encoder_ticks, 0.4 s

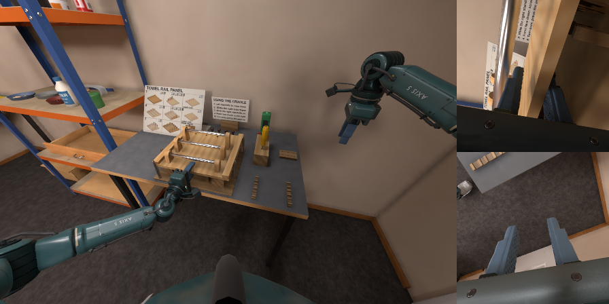R joints 92 49 -74 67 -97 107 -45, 550 -382 266, 0 -1 -100, 89 -45 1, 36. L joints 39 42 -75 94 -58 -41 -154, 590 152 87, 97 -26 -2, -2 0 -100, 24. Torso joints 362. Base. Head 0 38. Camera 116 0 542, 79 0 -62, 0 -100 0
3093,2600,1211,2811,949,3264,1530,36,2491,2527,1197,3121,1386,1583,294,24,362,0,0,2048,2049,2481

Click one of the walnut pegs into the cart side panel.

3093,2600,1211,2811,949,3265,1531,36,2402,2655,1190,3303,1350,1503,287,24,362,0,0,2048,2048,2481
